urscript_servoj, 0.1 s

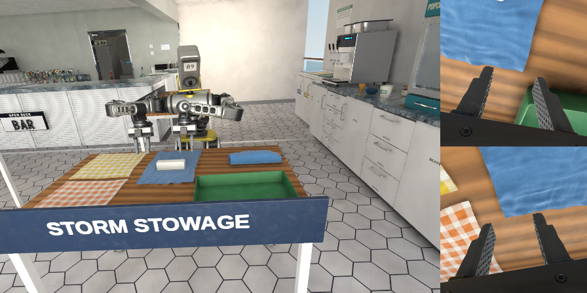R joints 98 42 -89 95 85 -87 52, 521 -190 940, 26 0 -97, -1 100 0, 45. L joints 88 15 -74 83 72 -99 66, 519 29 940, 26 0 -97, -1 100 0, 47. Torso joints 321. Base. Camera 1579 246 1377, -93 -4 -38, -2 100 -6
servoj([1.7140, 0.7406, -1.5521, 1.6635, 1.4800, -1.5139, 0.9139]) # right
rq_move(151) # right
servoj([1.5294, 0.2557, -1.2907, 1.4562, 1.2524, -1.7295, 1.1471]) # left
rq_move(147) # left
set_torso([0.321])
set_base([0.000, 0.000, 0.0000])

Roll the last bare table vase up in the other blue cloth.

servoj([1.6465, 0.6782, -1.5721, 1.5494, 1.4305, -1.4475, 0.8686]) # right
servoj([1.4817, 0.2232, -1.3227, 1.3376, 1.1984, -1.6467, 1.0671]) # left
set_base([0.000, 0.000, 0.0001])
